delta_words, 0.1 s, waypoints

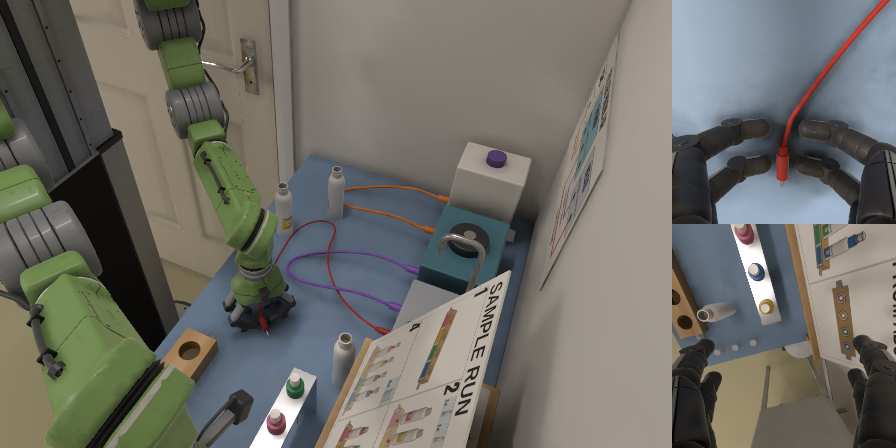R -116 591 157, 6 100 1, 80 -4 -60, 126, tips 18 -74 147, 18 74 147, -18 74 147, -18 -74 147. L -120 868 588, -1 100 0, 91 1 41, 23, tips 19 19 130, 18 -19 131, -18 -19 130, -18 19 130. Base. Camera 867, 2 71 70, 100 -3 0

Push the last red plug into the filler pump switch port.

R right 0 tipaway 0i500500500m500500500r500500500 L right 0 tipright 1 close 10t500495500i500505499m500505500r500495500 B500500500
